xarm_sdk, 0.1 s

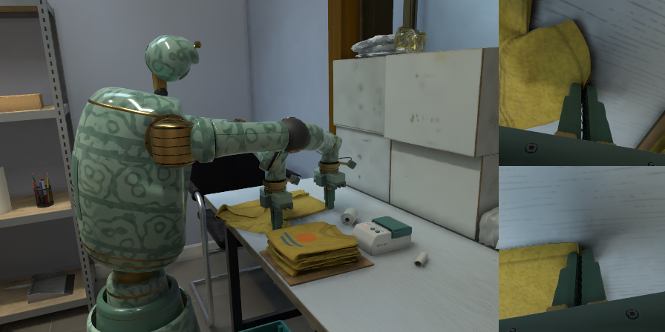R 650 -50 764, 1 1 -100, 13 -99 -1, 3. L 405 -151 764, 0 0 -100, 12 -99 0, 4. Base. Camera -52 -1160 1228, 34 91 -24, 93 -37 -6
right.set_servo_cartesian([650.0, -49.8, 764.3, -179.4, -0.9, 7.4])
right.set_gripper_position(26)
left.set_servo_cartesian([405.2, -151.5, 764.2, 179.8, -0.3, 7.0])
left.set_gripper_position(31)
base.move(0.0, 0.0, 0.0)

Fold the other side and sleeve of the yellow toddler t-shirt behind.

right.set_servo_cartesian([649.6, -49.1, 760.7, -179.4, -0.7, 7.4])
right.set_gripper_position(46)
left.set_servo_cartesian([405.2, -150.9, 761.7, 179.8, 0.3, 7.0])
left.set_gripper_position(49)
